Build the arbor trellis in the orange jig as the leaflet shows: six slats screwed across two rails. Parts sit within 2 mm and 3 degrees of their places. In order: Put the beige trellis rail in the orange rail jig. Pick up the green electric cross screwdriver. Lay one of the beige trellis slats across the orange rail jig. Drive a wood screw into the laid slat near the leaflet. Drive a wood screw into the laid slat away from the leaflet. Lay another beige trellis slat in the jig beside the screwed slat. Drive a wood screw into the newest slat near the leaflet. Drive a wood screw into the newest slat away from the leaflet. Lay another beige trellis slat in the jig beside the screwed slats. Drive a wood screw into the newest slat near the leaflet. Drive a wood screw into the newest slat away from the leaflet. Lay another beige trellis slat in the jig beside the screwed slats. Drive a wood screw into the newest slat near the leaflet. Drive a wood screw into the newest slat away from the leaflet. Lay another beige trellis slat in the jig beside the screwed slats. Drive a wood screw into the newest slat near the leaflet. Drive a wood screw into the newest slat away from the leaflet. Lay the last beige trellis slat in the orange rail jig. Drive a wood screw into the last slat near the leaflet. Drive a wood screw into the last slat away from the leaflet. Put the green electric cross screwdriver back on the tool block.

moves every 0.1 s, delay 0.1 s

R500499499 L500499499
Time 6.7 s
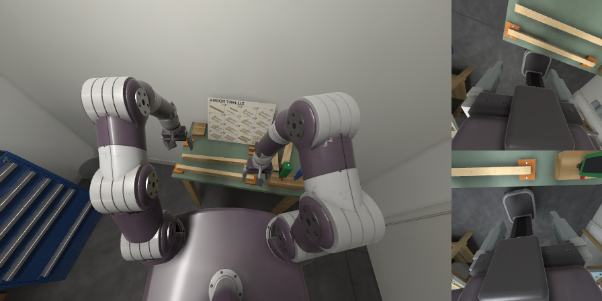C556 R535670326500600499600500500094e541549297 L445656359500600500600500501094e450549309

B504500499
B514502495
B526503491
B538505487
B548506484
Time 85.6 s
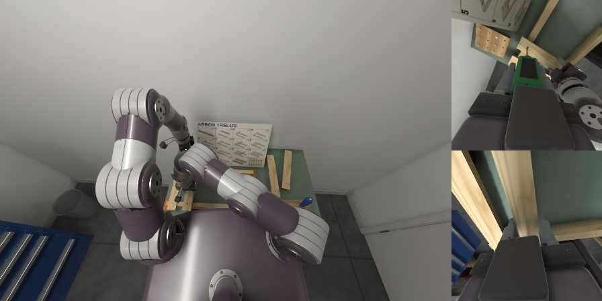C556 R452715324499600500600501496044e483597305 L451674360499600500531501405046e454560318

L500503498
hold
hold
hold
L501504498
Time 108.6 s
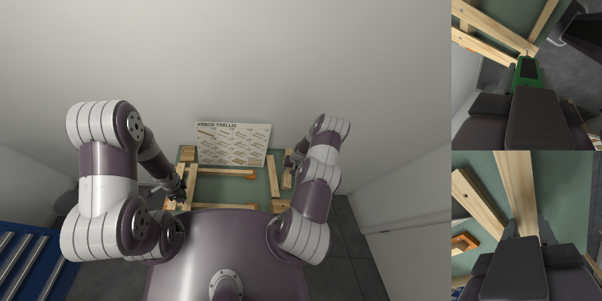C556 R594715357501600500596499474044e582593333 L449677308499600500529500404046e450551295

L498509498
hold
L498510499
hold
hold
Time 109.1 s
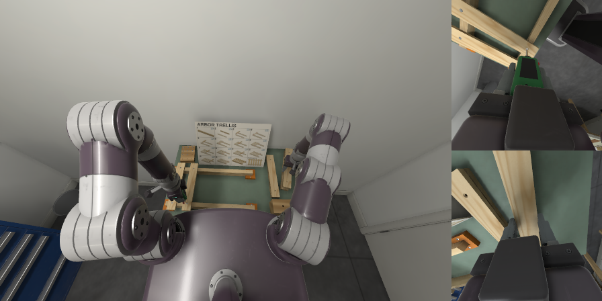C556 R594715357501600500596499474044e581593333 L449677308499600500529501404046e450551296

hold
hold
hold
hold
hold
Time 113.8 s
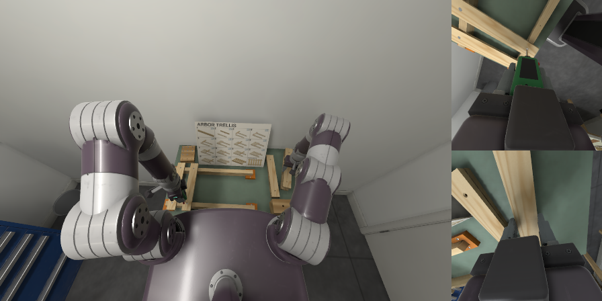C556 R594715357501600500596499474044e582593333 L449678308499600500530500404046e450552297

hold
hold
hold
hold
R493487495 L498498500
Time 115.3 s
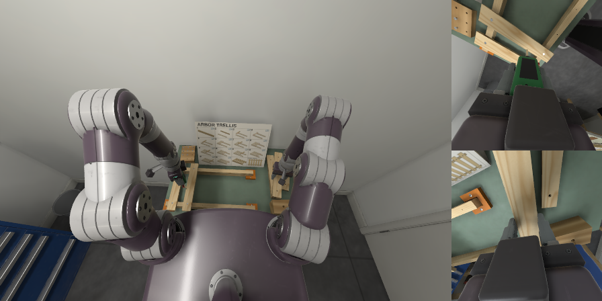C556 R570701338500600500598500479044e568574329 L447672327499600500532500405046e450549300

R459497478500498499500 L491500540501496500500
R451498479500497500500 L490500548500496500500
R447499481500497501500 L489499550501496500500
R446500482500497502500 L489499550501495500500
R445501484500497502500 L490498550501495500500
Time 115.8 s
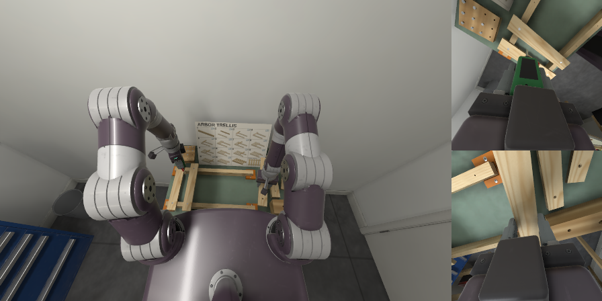C556 R548700327503600501599497483044e547572331 L442672349499600499539499408046e448556312

R446502487 L492498549502496500500
R446503491499498501500 L493499549502497500500
R445504493499497501500 L493502547502498500500
R444504496500497502500 L495505544
R444505498500497502500 L497507536
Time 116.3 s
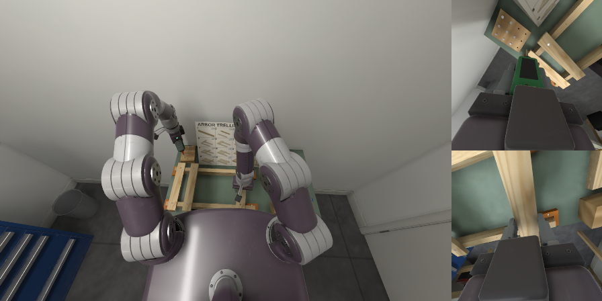C556 R520702320503600500599497488044e516574323 L437673376500600499545500411046e445569325

R445505501500497502500 L499509524
R445505503 L501508512
R445505506500498501500 L502503504
R446505509500497500500
R450506511502497499500
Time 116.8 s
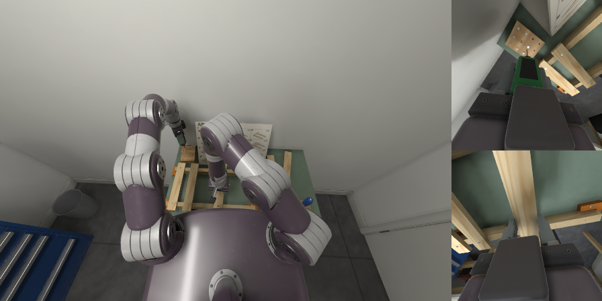C556 R491705320501600499600499492044e498578313 L436678388499600500545501411046e445579331

R460509507
R473511505501499501500
R485510503500499501500
R495505501
hold
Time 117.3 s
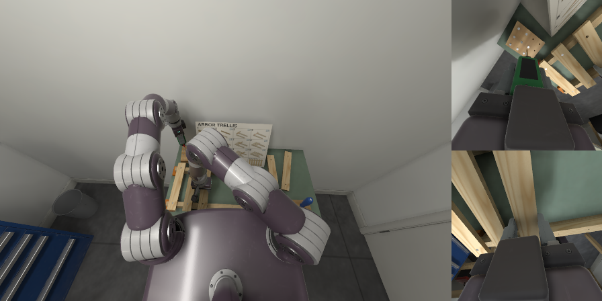C556 R473711324502600500600498495044e490587309 L436678388499600501545501411046e445579331

hold
hold
hold
hold
R502499499 L502498499
hold
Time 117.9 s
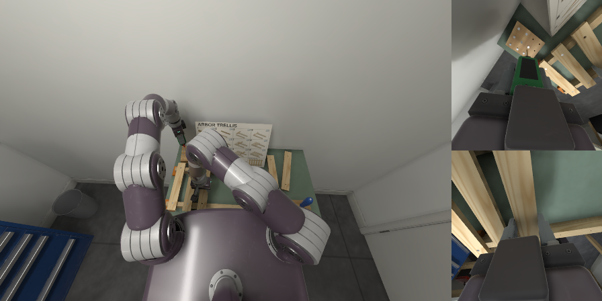C556 R472711324502600500600498496044e489587309 L436678388499600501545501411046e445579331

hold
hold
R501501499501498500500 L502503497
R501503499501497500500 L504508496
R502504499500500500500 L504509497
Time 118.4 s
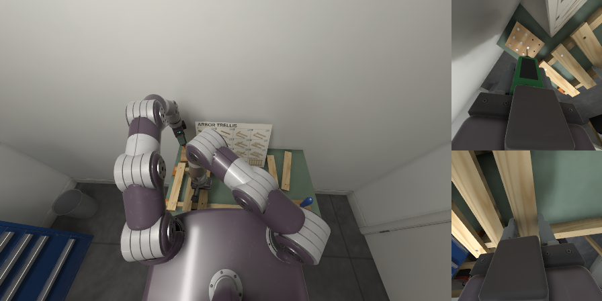C556 R472712324502600501600498497044e489587309 L436679387499600500545501411046e445579331

R502503499500502501500 L502505499
R501502499500502501500 L501504499
L501503498
L501503498
L501504498
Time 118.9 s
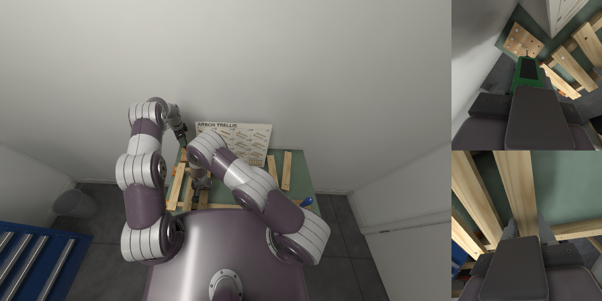C556 R472713324501600500600499495044e489589310 L437683387499600501545501411046e446582332

hold
hold
L501503499
L501501499499500500500
L501493498
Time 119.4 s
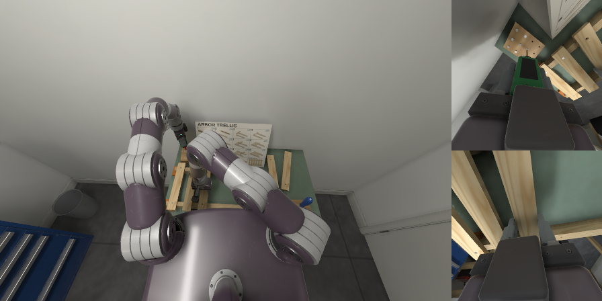C556 R472713324501600500600499495044e489589310 L437683388499600501545501411046e445583333

L501483498
L501473498
L502470497
L506471496500501500500
L511475493500502500500
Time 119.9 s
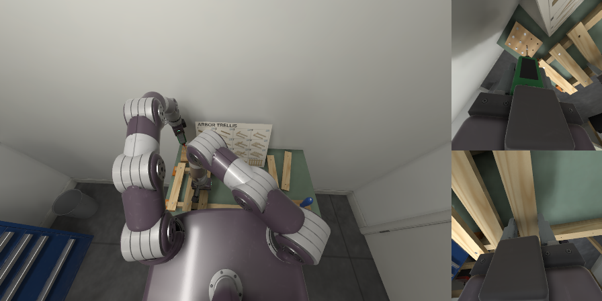C556 R472713324501600500600499496044e489589310 L437673387499600500545501411046e446577330

L523484486500504500500
L534492477500506500500
L538494470499507500500
R501498499501500500500 L539493466499508500500
L538491465499507500500
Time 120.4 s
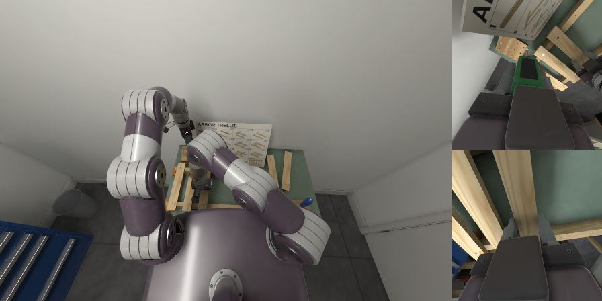C556 R472713324501600500600499495044e489589310 L452668377499600501537501407046e453566323

L536490464499506499500
R501499499 L533491467499504499500
L531495471
L524502479
L515507488
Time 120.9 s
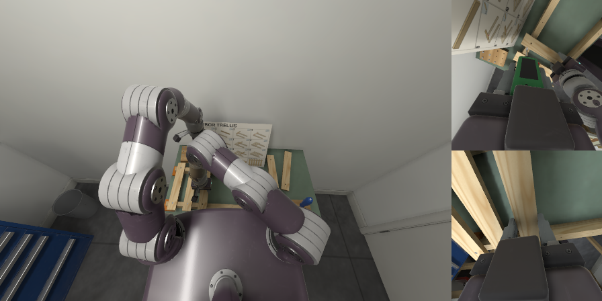C556 R472713324501600501600499496044e489589310 L469665361499600500529500404046e463556314

L507506495
hold
L501498499
hold
hold
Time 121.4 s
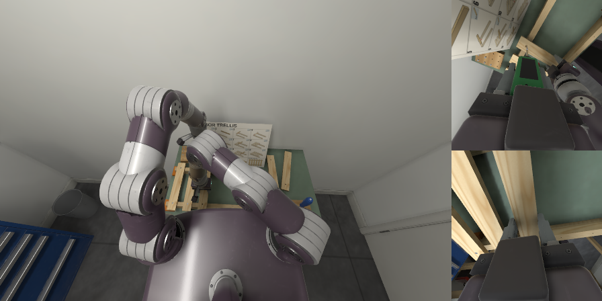C556 R472713324501600501600499495044e489589310 L472667359500600500529500404046e465557313

hold
hold
R501499499500500499500
hold
hold
hold
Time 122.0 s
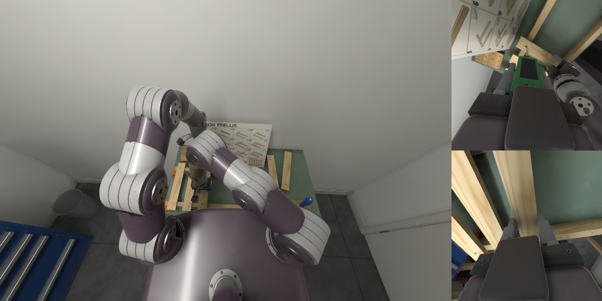C556 R472713324502600501600498496044e489589309 L472667359500600500529500404046e465557313

R501498499500499501500
R501498499500497501500
R501499499500499501500
R501500499500502501500
R501500499500503500500
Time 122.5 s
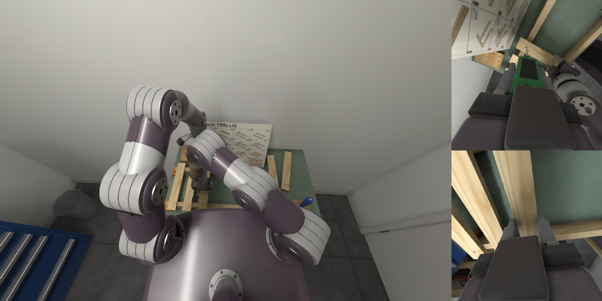C556 R472713324501600500600499498044e489589310 L472667359500600500529500404046e465557313

R500499499500501500500
R500499499
hold
hold
R501497499
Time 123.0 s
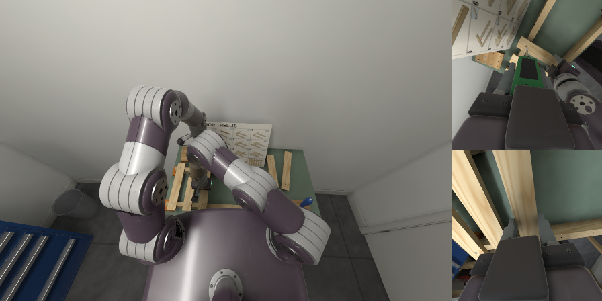C556 R472713324501600500600499495044e489589310 L472667359500600500529500404046e465557313

R501496499
R501498499
R501501499
hold
hold
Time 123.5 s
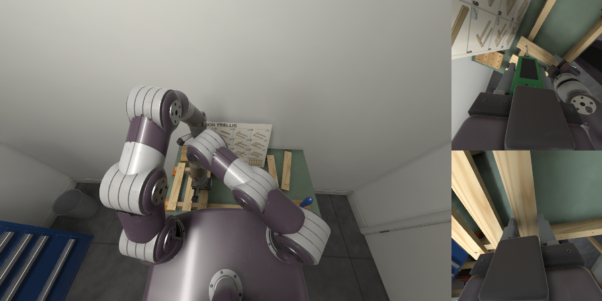C556 R472713324501600500600499495044e489589310 L472667359500600500529500404046e465557313

hold
L501499499
L500501499
L500503500
L500504500
L501504499
L501504499
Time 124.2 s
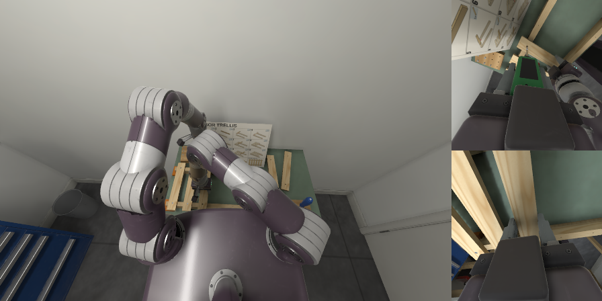C556 R472713324501600500600499495044e489589310 L472669360500600500529500404046e465558315

L501504499
L501503499
L501503499
L501503498
hold
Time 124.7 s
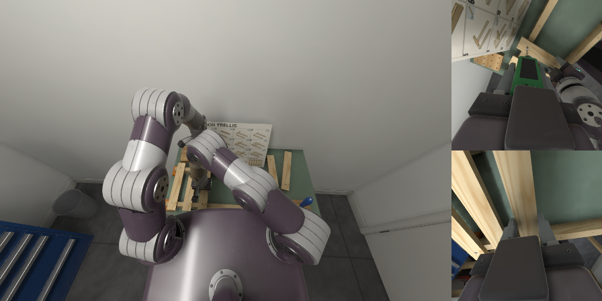C556 R472713324501600500600499495044e489589310 L472672360500600500529500404046e465560316

hold
L501498499
hold
L501499499
L501501499
L501503499
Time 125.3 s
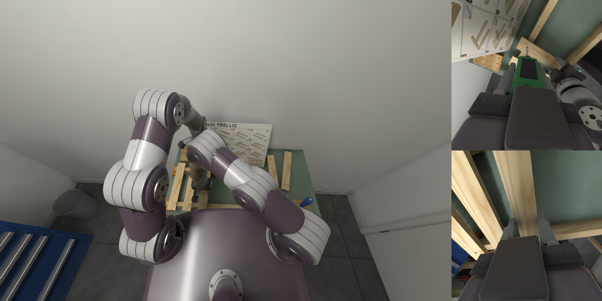C556 R472713324501600500600499495044e489589310 L472673360500600500529500404046e465560316

L501503499
L501503499
L501504498
hold
hold
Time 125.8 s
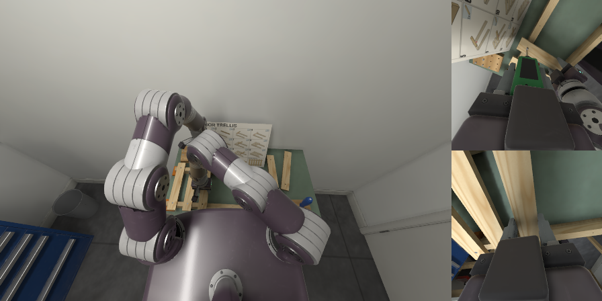C556 R472713325501600500600499495044e489589311 L472674360500600500530500404046e465561318

hold
L501503499
hold
hold
hold
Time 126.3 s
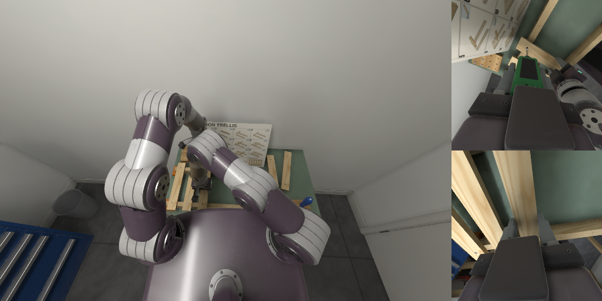C556 R472713325501600500600499495044e489589310 L472674360500600499530499405046e465562318

L501504499501501500500
L501507499
L501509499
L500511499
L500512499
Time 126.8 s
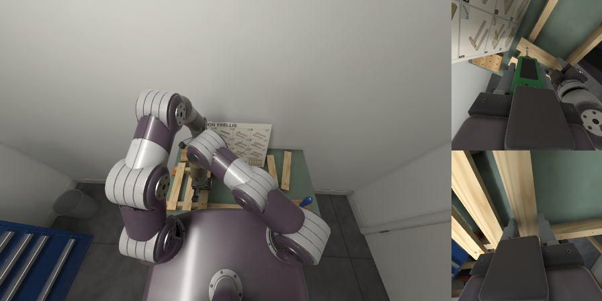C556 R472713325501600500600499495044e489589311 L472674361499600499529500404046e465562319

L500513500
hold
L501513499
L501513499501501500500
hold
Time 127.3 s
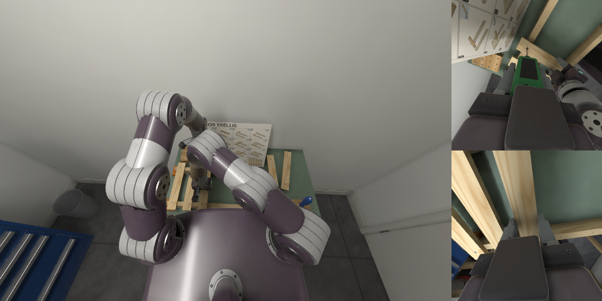C556 R472713325501600500600499495044e489589311 L472675361499600499529500404046e465562319

L500513500
L500513500
hold
L500513499501502500500
hold
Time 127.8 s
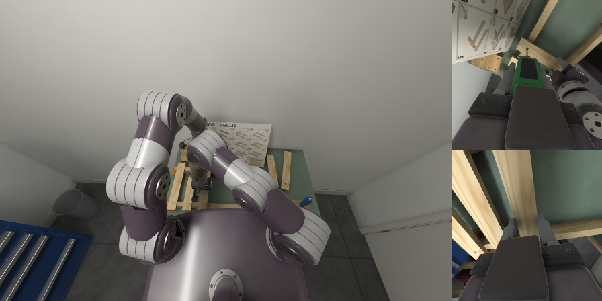C556 R472713325501600500600499495044e489589311 L472675361499600499529499404046e465563320

L500513499
L500513500
hold
L500513500
L500513499
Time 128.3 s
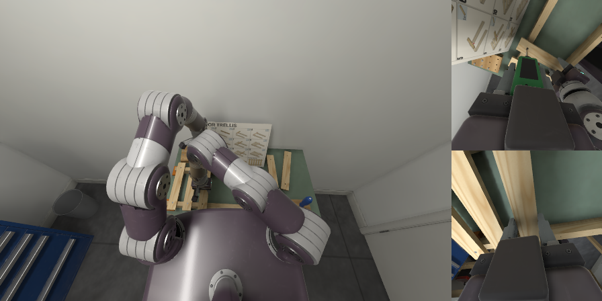C556 R472713325501600500600499495044e489589311 L472676361499600499528499404046e465563320

L500513499
L500513499501502500500
R500500501 L500513500
L500513500
L500513500
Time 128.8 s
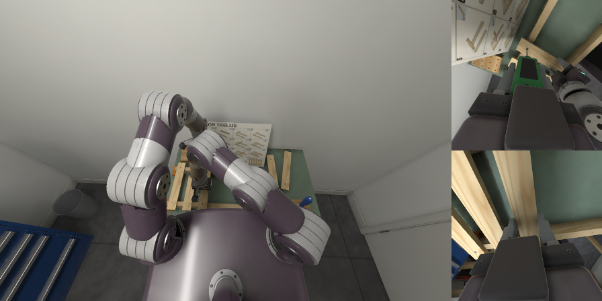C556 R472713325501600500600499495044e489589311 L472676361499600499528499404046e465563320

L500513499
L500513499
L500513500
L500514500
hold
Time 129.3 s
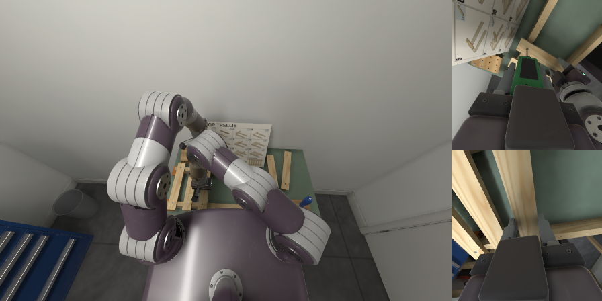C556 R472713325501600500600499495044e489589311 L472677361499600499528499404046e465564320

hold
hold
L500513499
L500513499
L500514500
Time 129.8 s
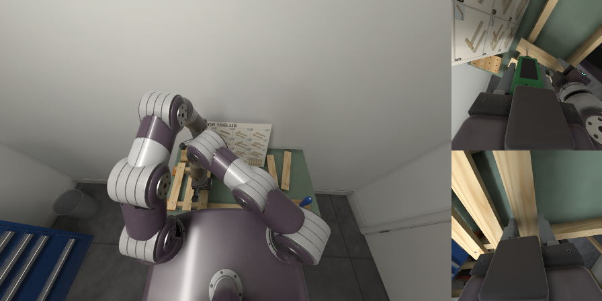C556 R472713325501600500600499495044e489589311 L472677361499600499528499404046e465564320

hold
hold
L500513499
L500513499
hold
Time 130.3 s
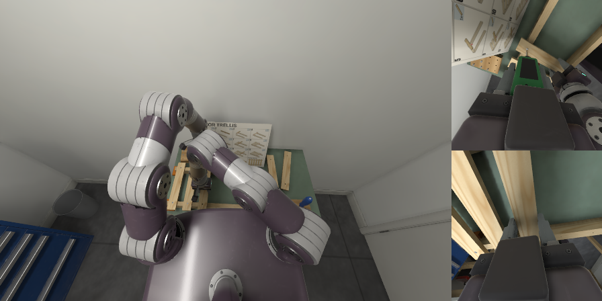C556 R472713325501600500600499495044e489589311 L472678361499600499528499404046e465564320

L500513500
L500514500
L500513499501503500500
L500513499
hold
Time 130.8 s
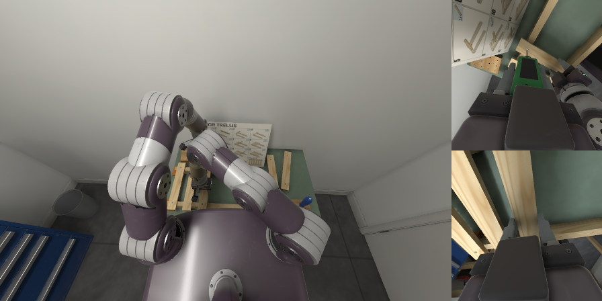C556 R472713325501600500600499495044e489589311 L472678361499600499528499404046e465564321

L500514500
hold
L500513499
hold
L500513499
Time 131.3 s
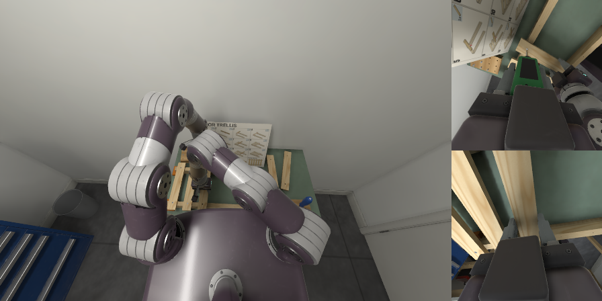C556 R472713325501600500600499495044e489589311 L472678361499600499528499404046e465565321

hold
L500513499
hold
R500500501500500500500 L501499501500501500500
hold
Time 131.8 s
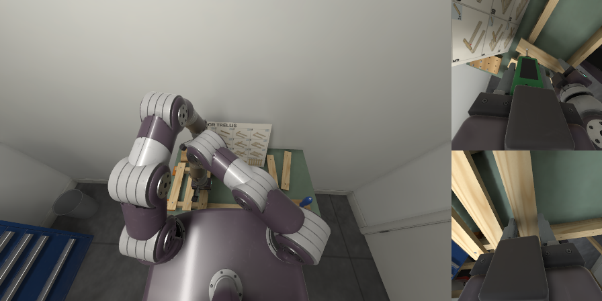C556 R472713325501600501600499496044e489589311 L472678361499600499528499404046e465565321

L501500501500500500500
hold
hold
R500500500
R499500500
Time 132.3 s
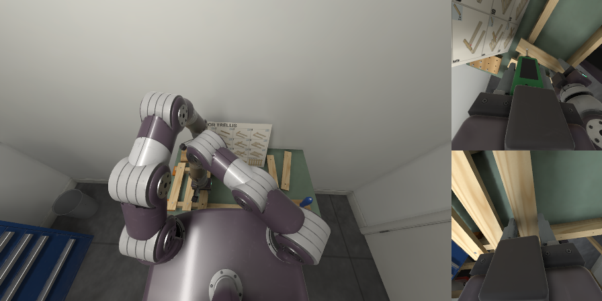C556 R472713324501600500600499496044e489589310 L472678360499600498529499404046e466565320

hold
hold
hold
hold
R500500500
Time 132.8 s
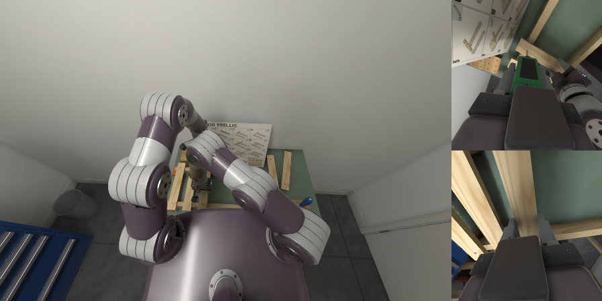C556 R472713324501600500600499495044e488589310 L472678360499600498529499404046e466565320

R501500500
hold
hold
R501499499
hold
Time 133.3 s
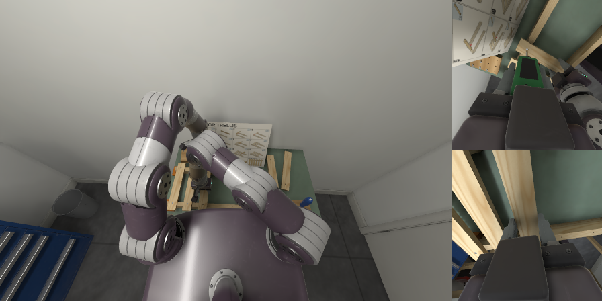C556 R472713324501600500600499495044e489589310 L472678360499600498529499404046e466565320

hold
hold
R501499499500500500518 L500489500
L497481502
L488482509
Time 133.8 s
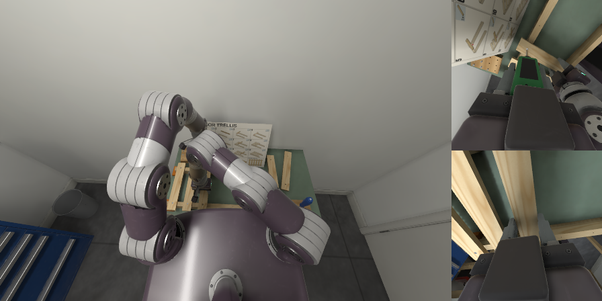C556 R472713324501600500600499495059e489589310 L471676360500600499528499404046e465564319

L478490515
L468498521
R500498500 L462503525501499500500
R501491500 L460504526
R504483500 L460502526501499501500
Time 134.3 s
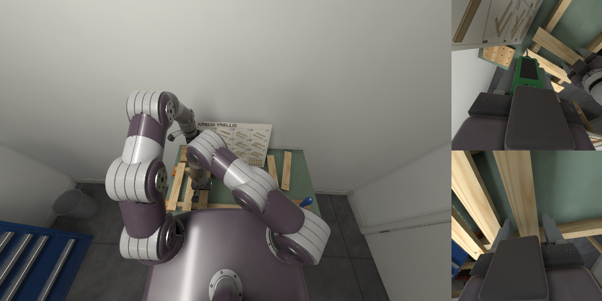C556 R472713324501600500600499495062e489589309 L456674370500600499529499404046e457565322

R517484501 L459500526
R532490503 L460499526
R544498506 L464501525
R551503509500499500500 L470503522
R555506510 L478506516
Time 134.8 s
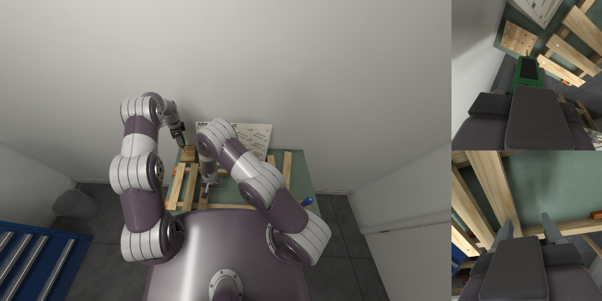C556 R487708327501600500600499496062e496582314 L435676384500600499530499404046e446575329

R554507510 L487508509
R554506510 L495504503
R555504511501499499500
R554502512
R554500512
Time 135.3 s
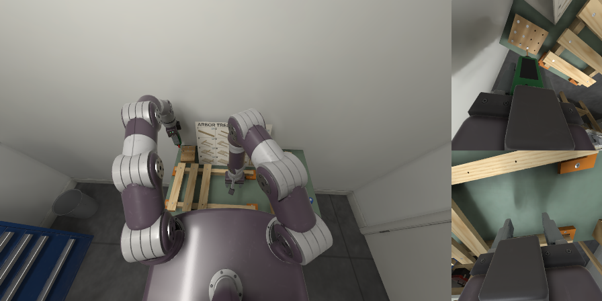C556 R515711332499600499600501497062e516583325 L429678387499600499530500404046e442581331

R554498512501499499500
R554497513
R554496513
R554496512 L501499499
R555497512
